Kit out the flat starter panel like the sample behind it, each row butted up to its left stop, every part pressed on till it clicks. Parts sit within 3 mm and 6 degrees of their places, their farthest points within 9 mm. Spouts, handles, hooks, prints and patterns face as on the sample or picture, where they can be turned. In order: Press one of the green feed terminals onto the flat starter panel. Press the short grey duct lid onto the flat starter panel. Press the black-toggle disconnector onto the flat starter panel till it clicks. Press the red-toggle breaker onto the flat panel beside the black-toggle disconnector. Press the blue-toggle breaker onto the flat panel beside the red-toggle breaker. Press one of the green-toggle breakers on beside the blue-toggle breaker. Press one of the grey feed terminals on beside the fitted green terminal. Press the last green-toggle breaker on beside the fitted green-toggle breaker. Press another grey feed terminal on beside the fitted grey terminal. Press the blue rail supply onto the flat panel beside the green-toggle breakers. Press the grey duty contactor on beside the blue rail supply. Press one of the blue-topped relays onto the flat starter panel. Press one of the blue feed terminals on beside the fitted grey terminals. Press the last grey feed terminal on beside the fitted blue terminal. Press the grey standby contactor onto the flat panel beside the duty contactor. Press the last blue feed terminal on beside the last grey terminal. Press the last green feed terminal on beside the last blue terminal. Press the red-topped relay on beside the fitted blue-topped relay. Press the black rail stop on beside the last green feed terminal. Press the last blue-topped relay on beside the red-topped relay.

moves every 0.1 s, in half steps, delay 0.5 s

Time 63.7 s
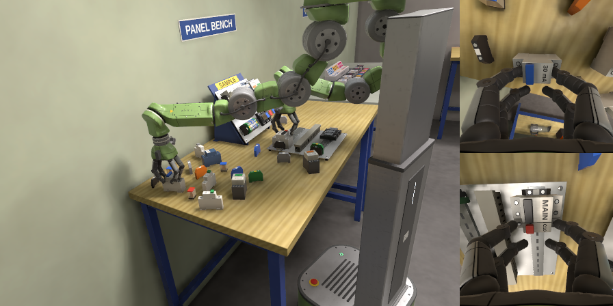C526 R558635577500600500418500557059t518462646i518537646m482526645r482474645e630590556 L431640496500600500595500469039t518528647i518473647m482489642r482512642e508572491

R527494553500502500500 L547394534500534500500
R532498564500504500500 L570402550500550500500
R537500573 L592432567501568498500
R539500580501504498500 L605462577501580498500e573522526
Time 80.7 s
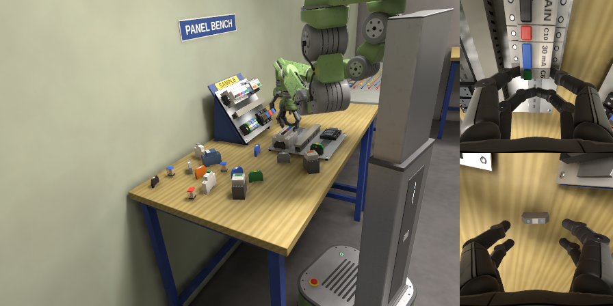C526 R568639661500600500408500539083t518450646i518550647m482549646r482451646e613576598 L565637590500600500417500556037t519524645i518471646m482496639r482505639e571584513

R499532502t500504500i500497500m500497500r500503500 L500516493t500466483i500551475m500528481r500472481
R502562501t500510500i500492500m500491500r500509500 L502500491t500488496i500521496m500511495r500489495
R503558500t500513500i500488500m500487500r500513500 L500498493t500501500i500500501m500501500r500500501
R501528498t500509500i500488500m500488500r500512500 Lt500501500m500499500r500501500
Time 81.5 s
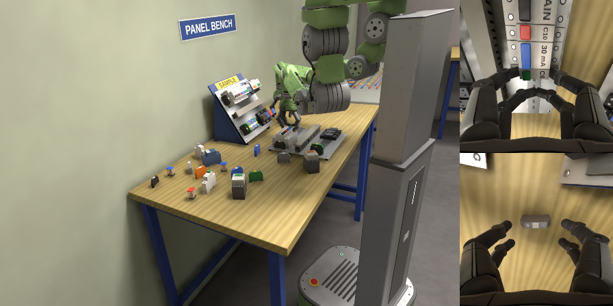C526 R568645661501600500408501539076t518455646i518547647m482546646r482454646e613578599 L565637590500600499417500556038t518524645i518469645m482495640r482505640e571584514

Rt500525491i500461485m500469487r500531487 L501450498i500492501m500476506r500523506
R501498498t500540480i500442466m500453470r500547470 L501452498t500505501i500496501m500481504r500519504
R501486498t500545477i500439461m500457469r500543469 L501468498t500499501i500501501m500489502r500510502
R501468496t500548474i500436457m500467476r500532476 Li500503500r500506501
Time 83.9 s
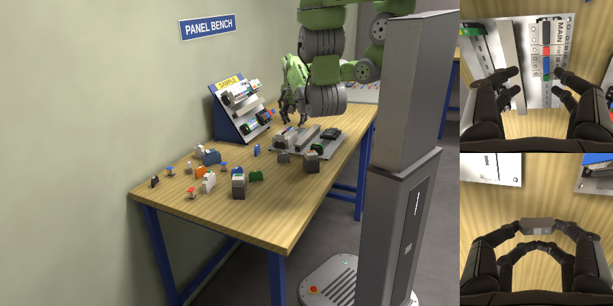C526 R579632648500600500412500548048t518469646i518534646m482505639r482495639e618574580 L569627577500600500423500564057t518536646i518463647m482464646r482536647e567579500

B492511489
hold
R505504504
hold
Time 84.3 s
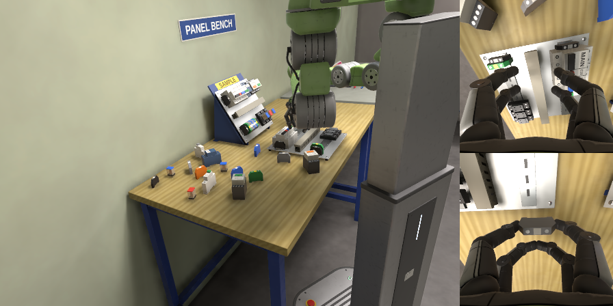C526 R590632628501600501419500559048t518469646i518534646m482505639r482495639e620574558 L570626558500600500432500573057t518536646i518463647m482464646r482536647e560579484

hold
hold
hold
hold
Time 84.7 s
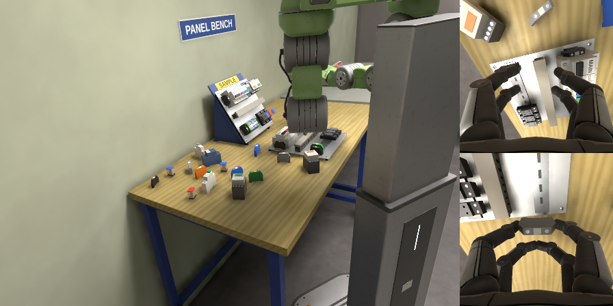C526 R593632622500600500422500562048t518469646i518534646m482505639r482495639e621574550 L570626553500600500435500576057t518536646i518463647m482464646r482536647e557579479

hold
hold
hold
R501494496 L497498498500498500500t500505500i500496500m500496500r500505500
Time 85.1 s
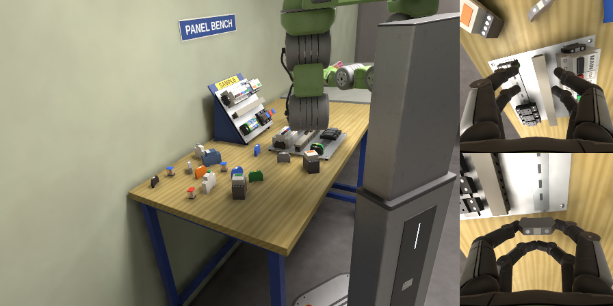C526 R594633623500600500422500562048t518469646i518534646m482505639r482495639e621574550 L571627554500600500435500576057t518536646i518463647m482464646r482536647e557579479

R499488492 L489498492500494500500t500509500i500492500m500492500r500509500
R498488483 L471498485500486500500
R498492473 L449498481500476500500
R497496458500498500500 L421498475500462500500e479510479
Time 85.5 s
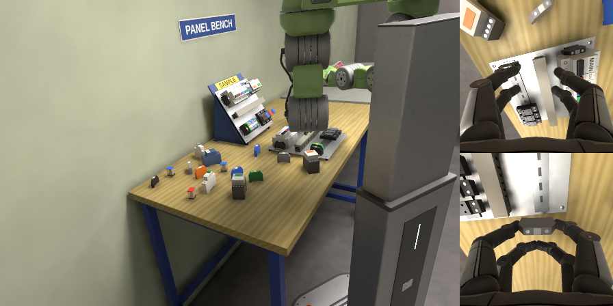C526 R593632622500600500422500562048t518469646i518534646m482505639r482495639e621574550 L571627554500600500435500576057t518536646i518463647m482464646r482536647e557579479

R494498445 L399500468500452500500e475514473
R492500428 L381500465500442500500e473516472
R491498416498498499500 L372498463502438501500e474512475
R491500406 L369500461502434501500
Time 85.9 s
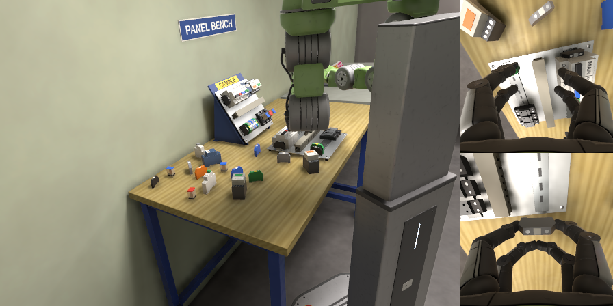C526 R593631622500600500422500562048t518469646i518534646m482505639r482495639e621574549 L569627553500600500432500573070t518543646i518457647m482458646r482543647e556579478

R491500400500496500500 L367500459499434502500
R490500397 L367500457499434502500
R490500397497498500500 L370498453499436502500
R488500398497498500500 L374498444499434502500e474506495
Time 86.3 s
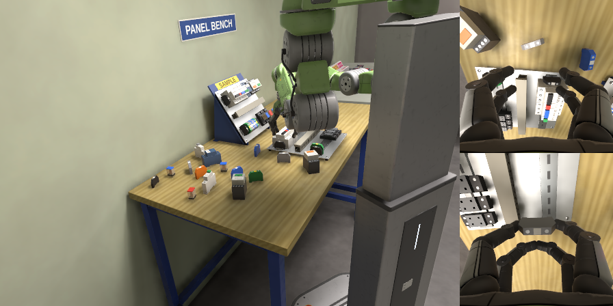C526 R592631611499600501421499561048t518469646i518534646m482505639r482495639e622578540 L549626548500600500412500547073t518545646i518456647m482456646r482544647e551581472

R488500398498496499500 L378498435500434503500e475510493
R488500398 L384500424500434503500e477508487
R488498400497498500500 L390498416500436503500e478500486
R496500406497498500500 L396500408499434502500e477498487
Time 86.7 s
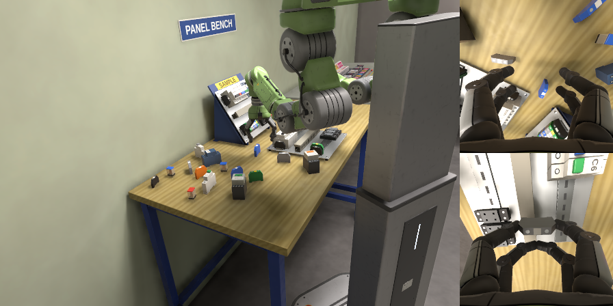C526 R590631592499600501420499560048t518469646i518534646m482505639r482495639e626583524 L522627540501600500400501503073t518545646i518456647m482456646r482544647e546581469

R505502418 L400500406499436502500
R512502434498498499500 L408502410499438502500
R517502448 L416506419499444502500
R517500465497498500500 L433516436499456502500
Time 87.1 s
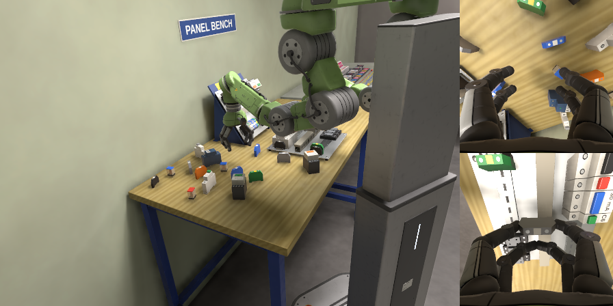C526 R587631571500600501419499558048t518469646i518534646m482505639r482495639e631586509 L497627528501600501409501458073t518545646i518456647m482456646r482544647e541582467

R513500477 L451524452499468502500
R507504488 L472522471498480503500
R505506494 L487512485499490502500
R502506497 L496504495499496502500
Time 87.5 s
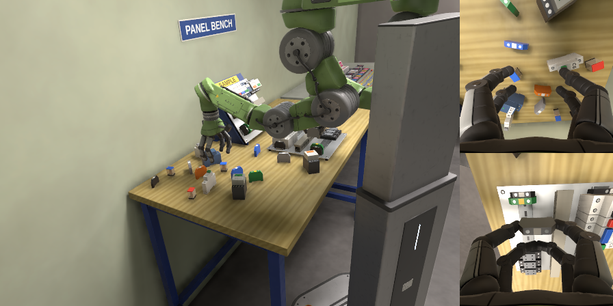C526 R588631554500600501418499557048t518469646i518534646m482505639r482495639e638587499 L476627509501600501437501422073t518545646i518456647m482456646r482544647e536581464

hold
hold
R503498500
hold
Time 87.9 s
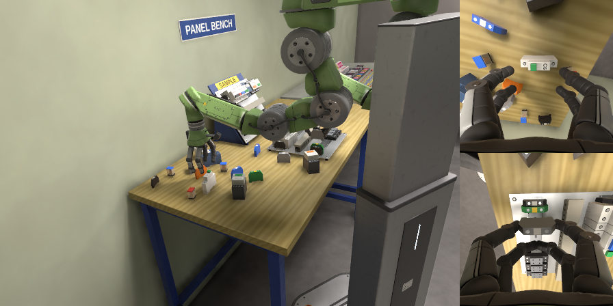C526 R590631549499600500417500556048t518469646i518534646m482505639r482495639e641587495 L465631499501600501458501409073t518545646i518456647m482456646r482544647e532582463

hold
hold
hold
hold
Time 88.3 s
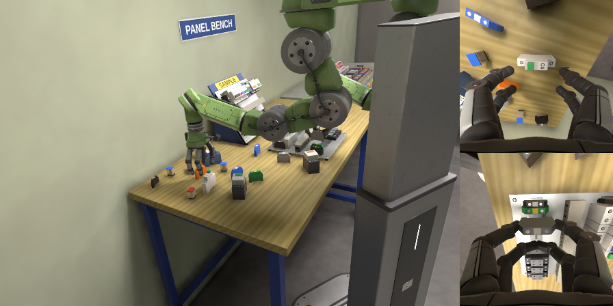C526 R590632549500600500417500556048t518469646i518534646m482505639r482495639e641588495 L464632498500600500460500408073t518545646i518456647m482456646r482544647e531583463

R503500500 L504498498
hold
R503500500 L503498500
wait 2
R504500495
R505506494501500498500
R505522494t500546477i499436457m500468475r500533475
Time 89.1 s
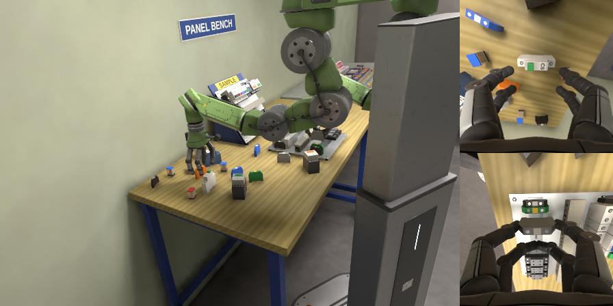C526 R590632549500600500417500556048t518469646i518534646m482505639r482495639e641588495 L464632498500600500460500408073t518545646i518456647m482456646r482544647e532583463

R502538497
R503548500e505518494
R503550500
R501538496
R499524494
R501518496
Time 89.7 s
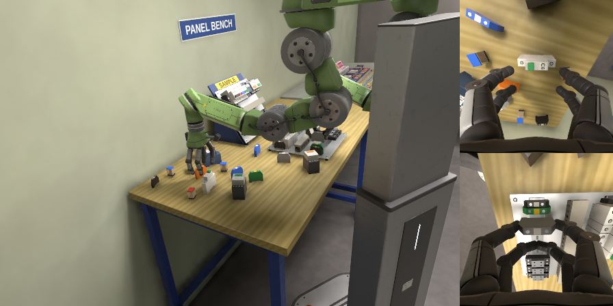C526 R590634548500600500417500556048t518469646i518534646m482505639r482495639e642589494 L464632498500600500460500408073t518545646i518456647m482456646r482544647e532583463

R501520498
R501522498t501547476i499436456
R504528498500500500500i499437457
R504528498t500549475i500438460
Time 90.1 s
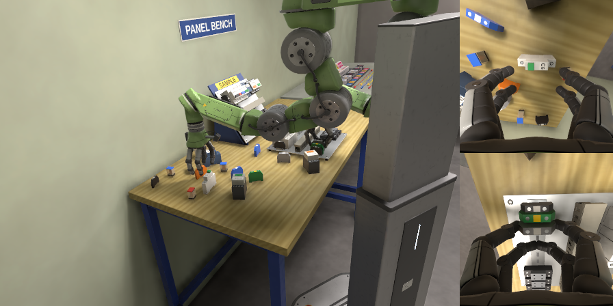C526 R590644548501600500417501556048t518469646i518534646m482505639r482496639e643592493 L464632498500600500460500408073t518545646i518456647m482456646r482544647e531583463

hold
R505524496
hold
R505522496t501539484i500449475m500474482r500526482 L502504501t500497500i500503500m500503500r500497500
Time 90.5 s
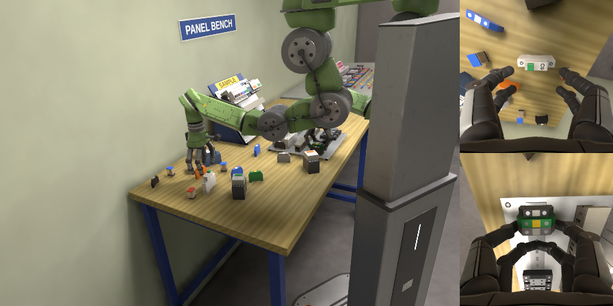C526 R590646548500600500417499556048t518468646i518532645m482505639r482496639e643594493 L464632498500600500460500408073t518545646i518456647m482456646r482544647e531583463

R505510496t500514497i500480496m500490495r500510495 L502526501t500491500i500508500m500509500r500492500
R505500496t500499500i500500501m500500501r500500501 L500548503t500488500i500512500m500512500r500488500
R504498498t500498500m500501500r500499500 L500544503t500488500i500512500m500512500r500488500
Rt500498500i500499500m500501499r500499499 L500526500t500488500i500512500m500512500r500488500
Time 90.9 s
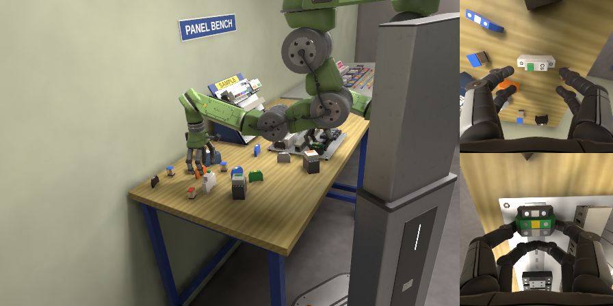C526 R589646548499600500417499556048t518467645i518532645m482505639r482496639e643594493 L464632498500600500460500408073t518545646i518456647m482456646r482544647e532583463

Rt500498500i500500499m500501499r500499499 L502508497t500488500i500512500m500512500r500488500
Rt500495501i500504500m500508502r500492502 Lt500501500i500512500m500512500r500488500
R505496496t500490501i500509500m500522505r500478505 Lt500492498i500513497m500510498r500489497
R504488498t500493501i500510501m500527506r500473506 Lt500473489i500537483m500530485r500469484
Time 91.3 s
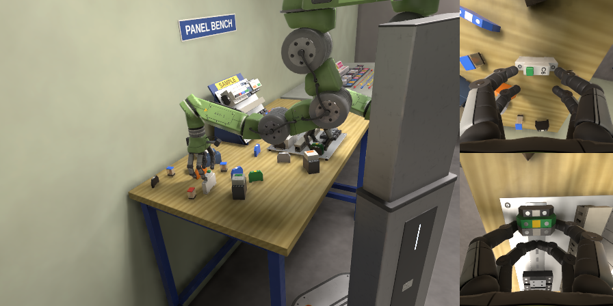C526 R590646548499600500417500556052t518466645i518535646m482506640r482494640e643594493 L464638498500600500460500408054t518535646i518464647m482465646r482536647e532585463

R500470500t500498501i500506501m500522504r500477504 Lt500456477i500552466m500545467r500455467
R500454500t500502501i500500501m500513502r500486502 Lt500454472i500556458m500541466r500459467
R499440502500502500500t500503500i500496500m500507501 L501486498t500452472i500559457m500535473r500465474
R498432506500504500500t500503500r500497500 L504468501500502500500t500453473r500466475
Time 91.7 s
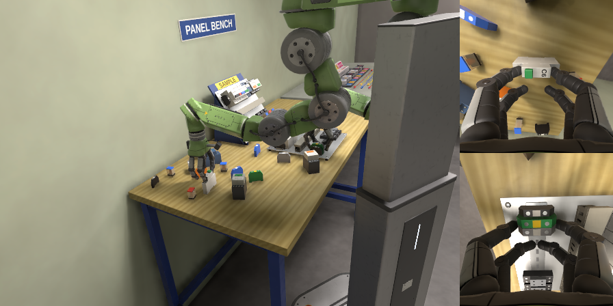C526 R590646548500600500417500556060t518461646i518537646m482512641r482489641e643594493 L464640498500600500460500408041t518530647i518472648m482479646r482521647e532586463

R495432516500506500500i500497500r500498500 L512436507500506500500t500454473i500559456
R492440527500510500500m500501500 L524410518500510500500m500535472
R487456540500514500500 L542396537500520500500e507464510
R484474551500520500500 L562404554500528500500e511476516
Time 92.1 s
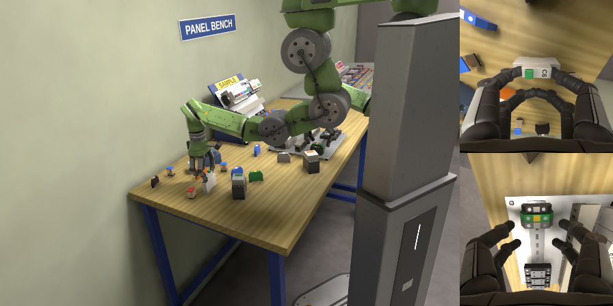C526 R590639548500600500417500556070t518458647i518544647m482537646r482463646e643592493 L464640498500600500460500408037t518526646i518473647m482495638r482504637e532587463

R496488565500524500500 L580432573500538500500e517486518
R510496576500528500500 L593464586500546500500
R531498579500530500500 L603486593500550497500
R546498575502532501500 L607496594500550497500
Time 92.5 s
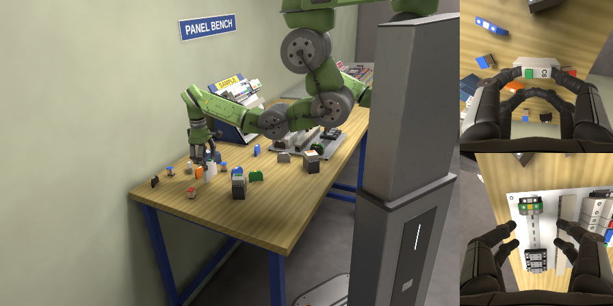C526 R588626552500600500421500561064t518460647i518540647m482539647r482460646e639586497 L467627501500600500455500411037t518526646i518473647m482495639r482504639e533581463

R563498566502532501500e504498528 L609498595501550498500
R573500556502532501500e511498518 L607498594501552498500
R579498548503532500500e513500515 L607498594501552498500
R579500542501532498500e513500515 L607498594501552498500
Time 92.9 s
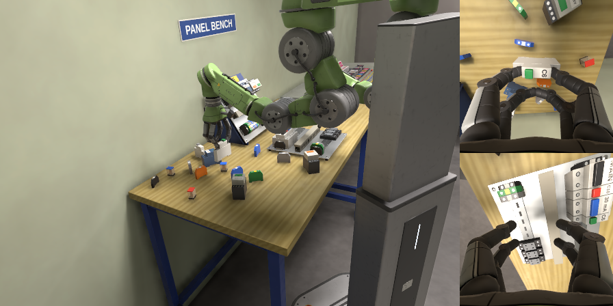C526 R588624566500600499433501574064t518460647i518540647m482539647r482460646e633583506 L483615516499600500432499426037t518526646i518473647m482495639r482504639e537578466

R574498539501530498500 L606498596501550498500
R566498535501526498500 L606498596501550498500
R557500528501522498500 L606500596501550498500e518484569
R546500522500518500500 L606498596501552498500e523476573
